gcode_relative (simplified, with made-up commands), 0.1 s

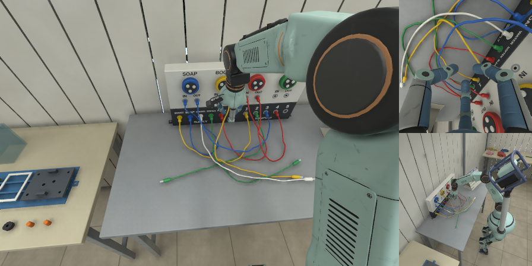R 543 35 206, 19 -5 -98, 97 -13 19, 31, tips 0 -23 146, 20 12 146, -20 12 147. Base. Head -6 49. Camera 50 202 676, 66 -7 -75, -10 -99 0

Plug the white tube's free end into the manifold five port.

G91 G1 X-14.2 Y-19.5 Z0.0 A0.2 B0.8 C-4.0 S30.1
